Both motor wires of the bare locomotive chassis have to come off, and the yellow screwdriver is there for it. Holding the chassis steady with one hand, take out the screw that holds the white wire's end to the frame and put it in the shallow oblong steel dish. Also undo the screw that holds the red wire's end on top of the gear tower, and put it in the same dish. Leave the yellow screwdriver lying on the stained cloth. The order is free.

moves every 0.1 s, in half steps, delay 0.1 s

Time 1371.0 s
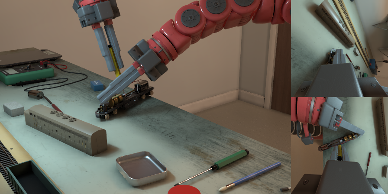C519 R483554447526595486416515448010e502469485 L475565425422557473439422512000e578519444

hold
hold
R503500500497486500500
R503500500493474502500
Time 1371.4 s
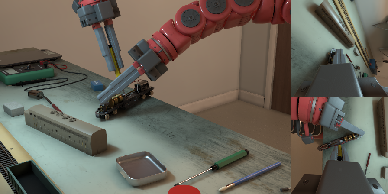C519 R483554447526595486417515446010e502469485 L475565425422557473439422512000e578519444

R503500500493476502500
R503500500496484502500
hold
hold
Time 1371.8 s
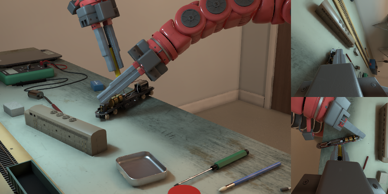C519 R483554447527595486424512437010e501469484 L475565425422557473439422512000e578519444

hold
hold
R503500500496486502500
R504500501492476504500
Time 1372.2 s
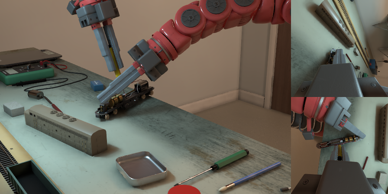C519 R483554447527595486424512436010e501469484 L475565425422557473439422512000e578519444

R504500501493476505500
hold
hold
R503500500500498500500
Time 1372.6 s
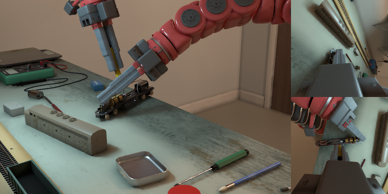C519 R483554447527595486432508427010e502469484 L475565425422557473439422512000e578519444

hold
hold
hold
R504500501496486502500
